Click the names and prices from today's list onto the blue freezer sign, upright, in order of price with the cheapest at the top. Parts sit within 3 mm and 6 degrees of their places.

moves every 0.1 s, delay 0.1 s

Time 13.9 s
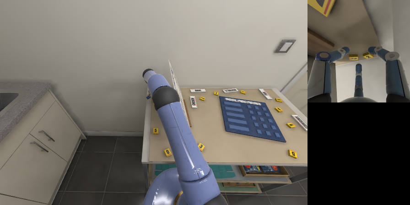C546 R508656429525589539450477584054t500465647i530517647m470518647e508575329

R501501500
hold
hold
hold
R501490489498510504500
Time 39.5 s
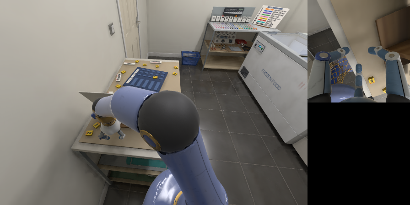C546 R445646338492599514577497564054t500465646i530517647m470518647e504540281

R463499514505456492500
R464499514505456492500
R465500514505456491500
R465500514505456491500
R464501514504456491500
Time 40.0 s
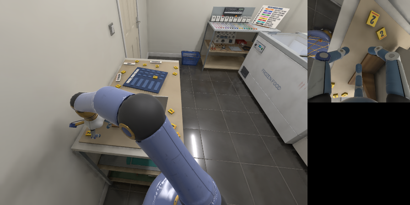C546 R426646345496598517505483599054t500465646i530517647m470518647e492550291

R464503514503456490500
R462506514503456490500
R462509514503457490500
R467516513503462491500
R474521510502468493500
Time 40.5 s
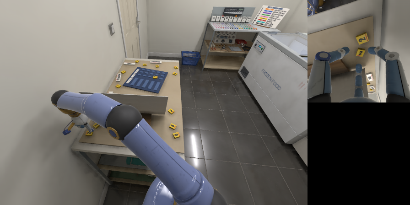C546 R407649353499598519430486570054t500465646i530517647m470518647e478569301

R484519506501479496500
R494514502501489498500
R499508500501495499500
R499503500501497500500
hold
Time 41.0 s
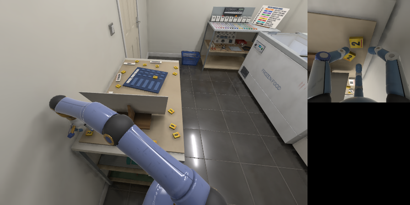C546 R401657355500598520413491548054t500465646i530517647m470518647e472583304

hold
hold
hold
R504502496
R507505493500499500500
R506507494
